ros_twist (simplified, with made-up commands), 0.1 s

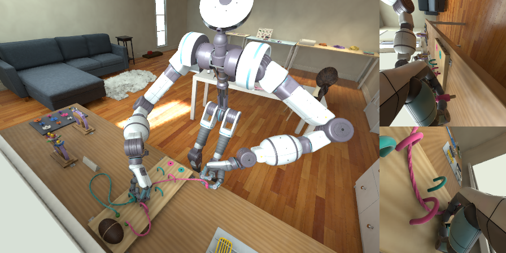R 747 -23 25, 54 -5 -84, 12 99 2, 5, tips 24 38 133, 27 75 136, 9 54 92. L 506 221 57, 82 0 -57, -1 100 -1, 3, tips 25 -40 133, 27 -72 136, 9 -55 82. Base. Camera 1014 422 813, -69 -43 -59, -57 82 5

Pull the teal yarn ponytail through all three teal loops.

right_twist: {linear: {x: 0.000, y: 0.000, z: 0.000}, angular: {x: 0.00, y: 0.00, z: 0.00}}
right_gripper: {position: 0.004}
right_thumb: {thumb_x: 0.000, thumb_y: 0.000, thumb_z: 0.000}
right_index: {index_x: 0.001, index_y: -0.009, index_z: 0.001}
right_middle: {middle_x: 0.000, middle_y: 0.000, middle_z: 0.000}
left_twist: {linear: {x: 0.000, y: 0.000, z: 0.000}, angular: {x: 0.00, y: 0.00, z: 0.00}}
left_gripper: {position: 0.000}
left_thumb: {thumb_x: 0.000, thumb_y: 0.000, thumb_z: 0.000}
left_index: {index_x: 0.000, index_y: 0.000, index_z: 0.000}
left_middle: {middle_x: 0.000, middle_y: 0.000, middle_z: 0.000}
cmd_vel: {linear: {x: 0.000, y: 0.000}, angular: {z: 0.00}}
